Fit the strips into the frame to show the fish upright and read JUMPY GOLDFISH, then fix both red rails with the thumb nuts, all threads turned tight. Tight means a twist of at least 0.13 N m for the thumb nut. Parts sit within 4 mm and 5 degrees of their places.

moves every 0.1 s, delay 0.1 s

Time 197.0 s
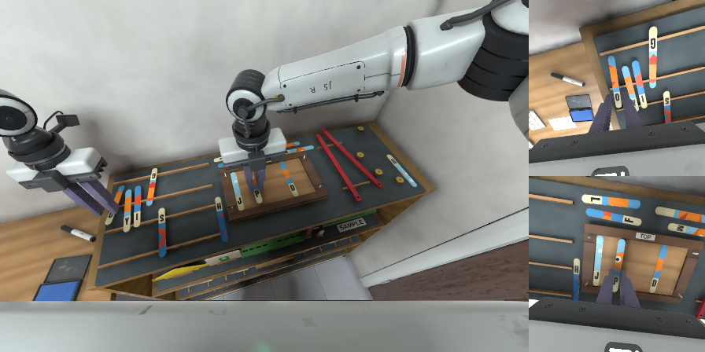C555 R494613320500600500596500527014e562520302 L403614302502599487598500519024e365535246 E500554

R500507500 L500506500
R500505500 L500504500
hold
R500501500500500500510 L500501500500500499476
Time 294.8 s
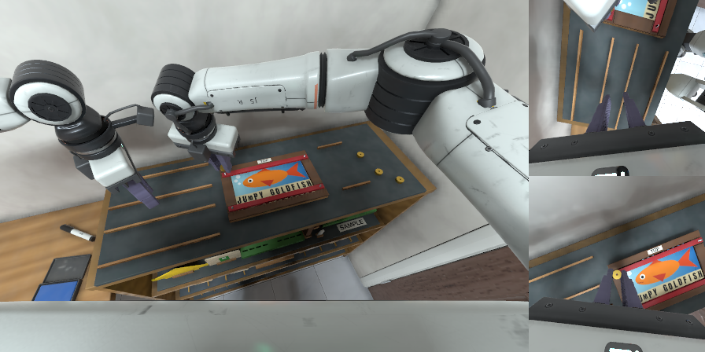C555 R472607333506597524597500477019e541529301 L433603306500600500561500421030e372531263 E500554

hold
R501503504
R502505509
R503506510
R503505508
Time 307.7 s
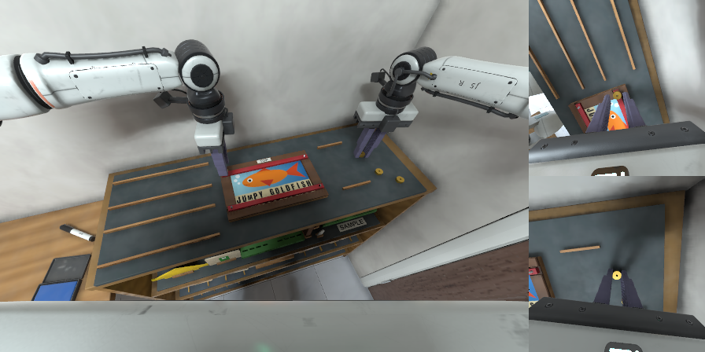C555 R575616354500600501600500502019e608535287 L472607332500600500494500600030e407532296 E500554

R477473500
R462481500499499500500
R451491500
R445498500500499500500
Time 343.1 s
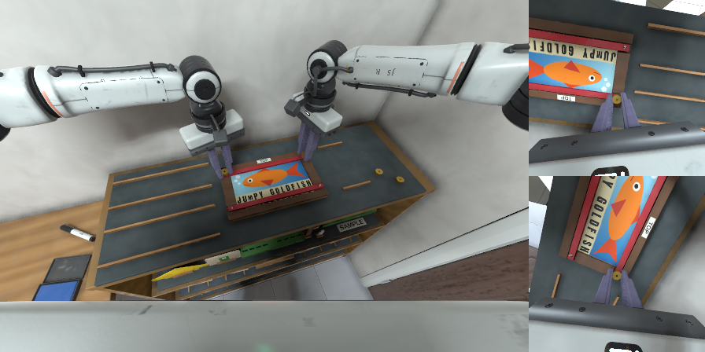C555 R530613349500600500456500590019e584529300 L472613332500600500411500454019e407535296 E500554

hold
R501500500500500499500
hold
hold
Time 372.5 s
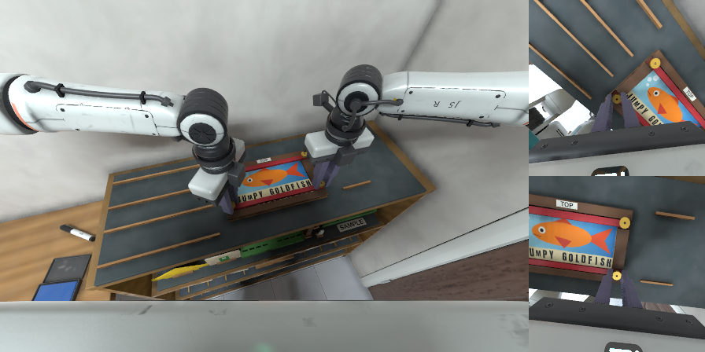C555 R537612322500600500598500521019e604531290 L479612306500600500540500591019e406533295 E500554

R500501501501552500500 L500500500500552500500e500497500
R500501501501558500500 L500500500500557500500
R500501501501559500500 L500500500500558500500
R500501501501558500500e500498500 L500500500500559500500e501498500
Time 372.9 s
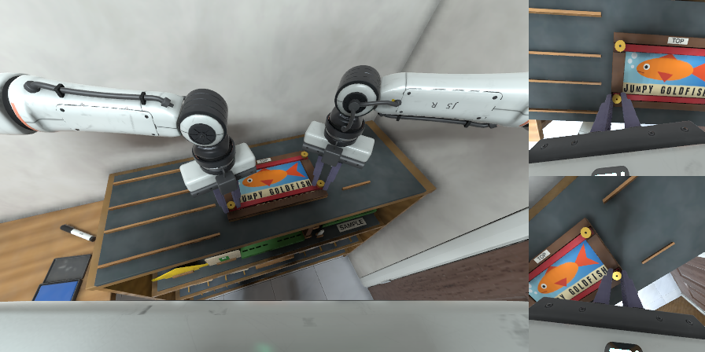C555 R538612322501600500584499445019e604532290 L479612306500600500593500536020e406532295 E500554

R500501501501558500500 L500500500500559500500
R500501501501559500500 L500500500500558500500
R500501501501559500500 L500500500500558500500e500497500
R500501501501558500500 L500500500500558500500
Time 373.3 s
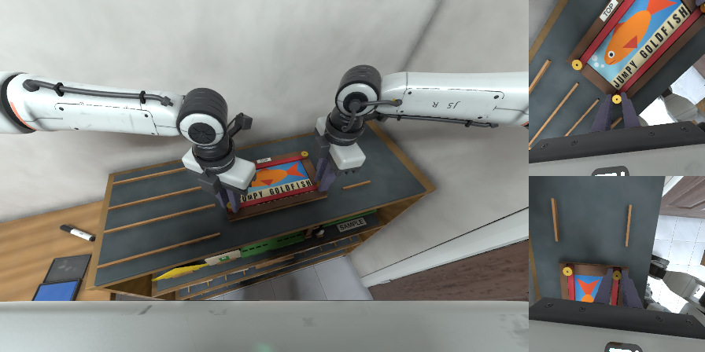C555 R538612322501600500510500400019e604532290 L479612306500600500587500450020e406532295 E500554

R500501502501558500500 L500500500500558500500
R500501502501559500500e500499500 L500500500500559500500e500498500
R500501502501559500500 L500500500500559500500
R500501502501558500500 L500500500501558500500
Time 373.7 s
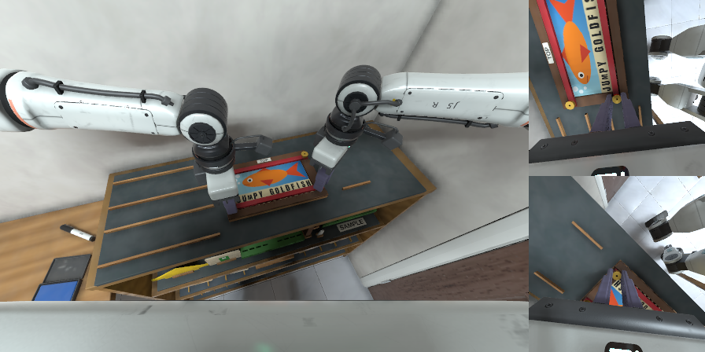C555 R538612322500600499421500438019e604532290 L479612306500600500504500400020e406531295 E500554

R500501502501558500500 L500500500501558500500e501497500
R500501502501559499500e500497500 L500500500500558500500
R501501502501559499500 L500500500500559500500
R501501502501558499500 L500500500500559500500
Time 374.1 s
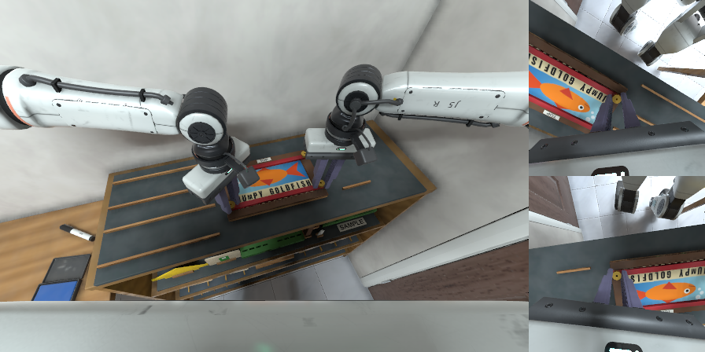C555 R537612322500600499401500511019e604532290 L479612306500600500433500426020e406530295 E500554

R501501502501558499500 L500500500500558500500e500499500
R501501501501559499500 L500500500500558500500
R501501501501557499510 L500500500500556500510
R501501501500546499508 L500500500500546500508e500498500
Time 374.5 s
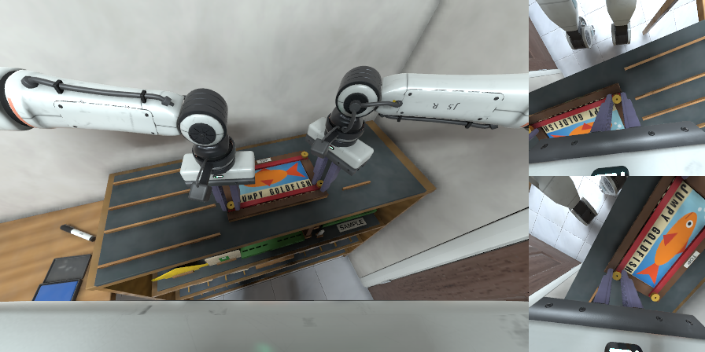C555 R537612322500600500446500584019e604532290 L479612306500600500400500505020e406530295 E500554

R501501501500531500500 L500500500500531500500
R501501501500505500500 L500500500500505500500
R500500501500480500500 L500500500500480500500
R500499500500460499500 L500500500500460500500
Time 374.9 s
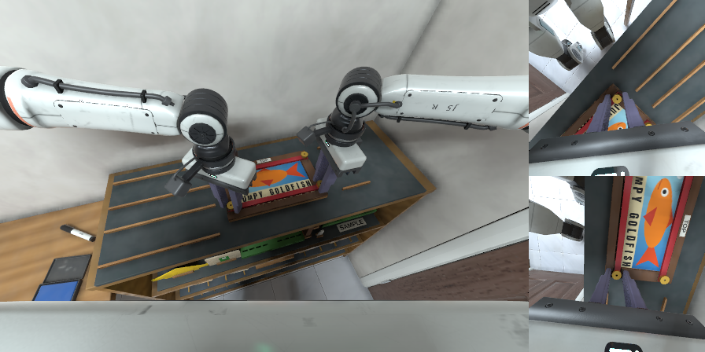C555 R538612322500600500465500594027e604533290 L479612306500600500404500527028e406530295 E500554

R500500500500447500500 L500500500500448500500e500498500
R500500500500443500500 L500500500500443500500
R500500500500442500500e500497500 L500500500500442500500
R499500500500441500500 L500501500500441500500
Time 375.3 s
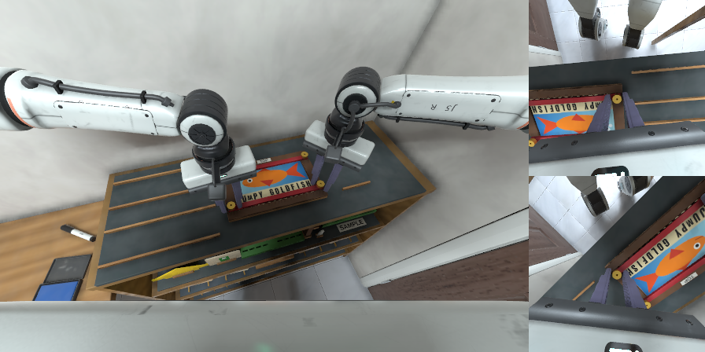C555 R538613322501600500407501537027e604533290 L479612306500600500415500447028e406531295 E500554

R500500500500442500500 L500500500500441500500
R500500500500442500500 L500500500500442500500e500499500
R500500500500442500500 L500500500500442500500
R500500500499442500500e500497500 L500500500500442500500
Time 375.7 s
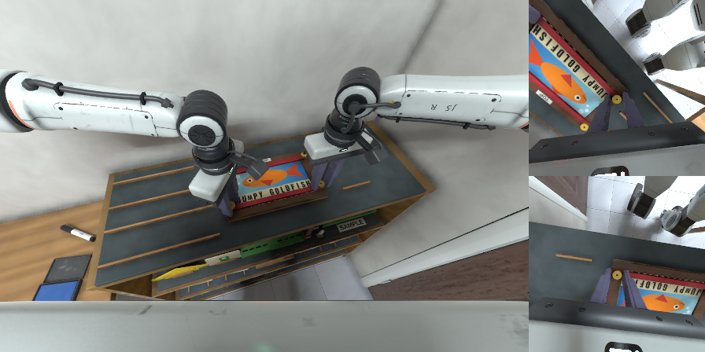C555 R538612323501600500408501461027e604533290 L479612306500600500478500403028e406531295 E500554

R500500500499441500500 L500500500499442500500
R500500500500441500500 L500500500499442500500e500500500
R500500500500442500500 L500500500500441500500
R500499500499442500500e500497500 L500499500500441500500
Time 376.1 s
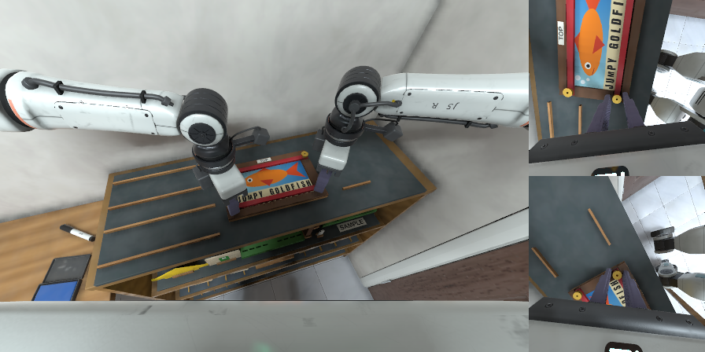C555 R538612322501600500483500401027e604532290 L479612306500600500570500429028e406531295 E500554

R500500500499442500500 L500499500500442500500
R500500500500442500500 L500501500500442500500
R500500500500442500500 L500501500500442500500e500502500
R500500500500441500500 L500500500500442499500
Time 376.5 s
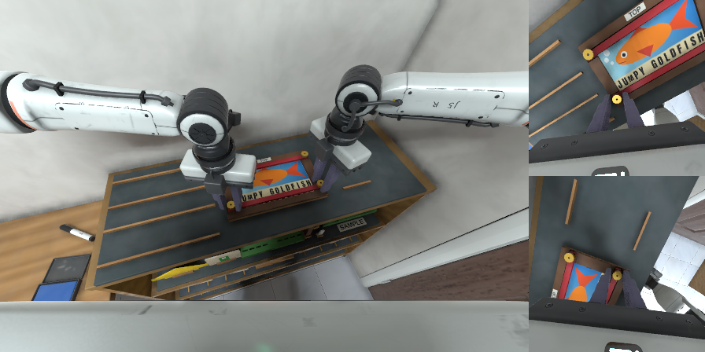C555 R538612322500600500566500425027e604531290 L479612306500600500600500509028e406532295 E500554

R500500500499441500500 L500500500500442499500e498499499
R500500500499442500500e500497500 L500500500499442500500
R500500500500444500490 L500500500499444500490
R500500500500454500500 L500500500500454500500
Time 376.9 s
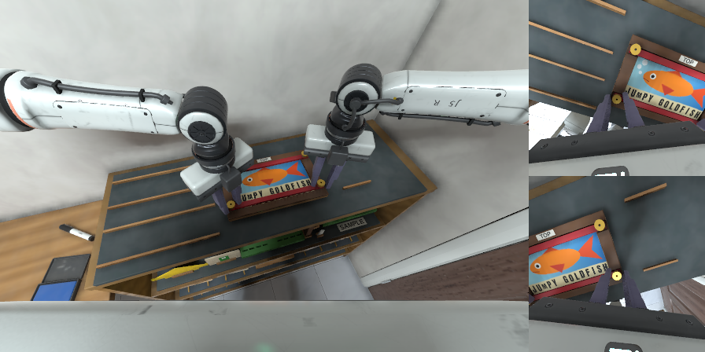C555 R538612322500600500600500503027e604531290 L479611306500600500557500582028e406532295 E500554

R500501500500467500500 L500500500500467500500
R500500500500482500500 L501500500500482500500
hold
hold
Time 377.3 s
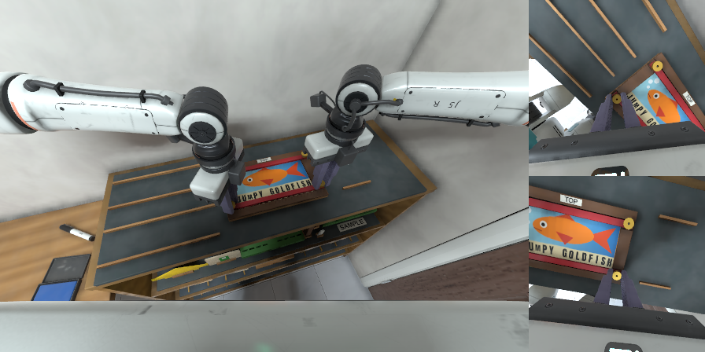C555 R538612322500600500594500534019e604531290 L479611306500600500528500596020e406532295 E500554

hold
L500500500500500500497
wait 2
R500500500500513500500 L500500500500512500500
R500500500500527500500 L500500500500527500500
R500500500500541500500 L500500500500541500500e499498500
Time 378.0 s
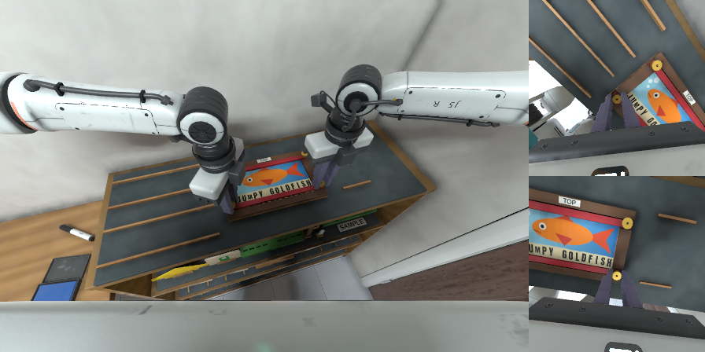C555 R538612322500600500598500520019e604531290 L479611306500600500540500591020e406532295 E500554

R500500500500552500500 L500500500500552500500
R500500500500557500500 L500500500500557500500
R500500500500558500500 L500500500500559500500e500496500
R500500500501558500500 L500500500500559500500
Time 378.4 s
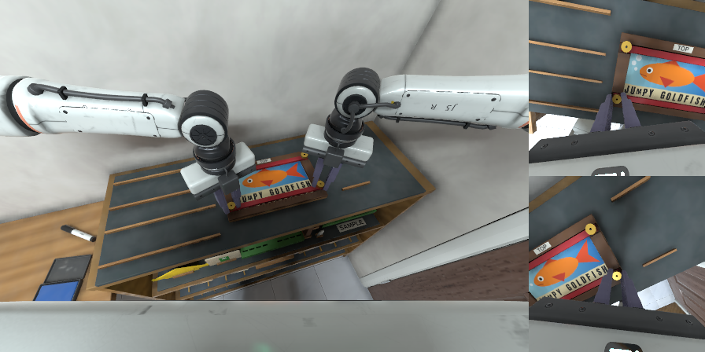C555 R538613322500600500584499445019e604533290 L479613306500600500593500536020e406532295 E500554

R500500500501559500500e500498500 L500500500500558500500e501500500
R499500501500559500500 L500500500500558500500
R499500501500558500500 L500500500500558500500e500497500
R499500501501558500500 L500500500500558500500
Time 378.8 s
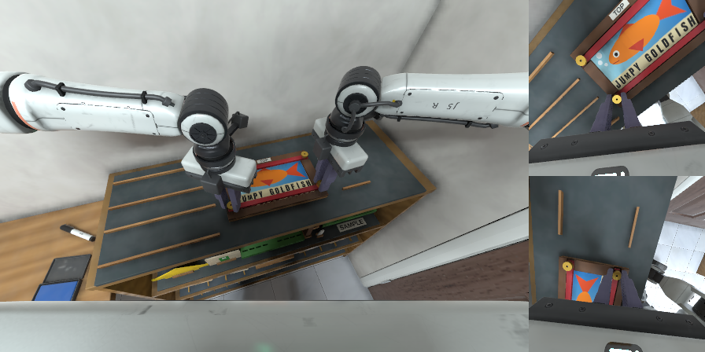C555 R538612322501600499510499400019e604532290 L479612306500600500587500450020e406531295 E500554

R499500501501558500500e500499500 L500500500500559500500
R499500501501558500500 L500500500500559499500
R499500501501559500500 L500500500500558500500e500498500
R500500501501559500500 L500500500500558500500
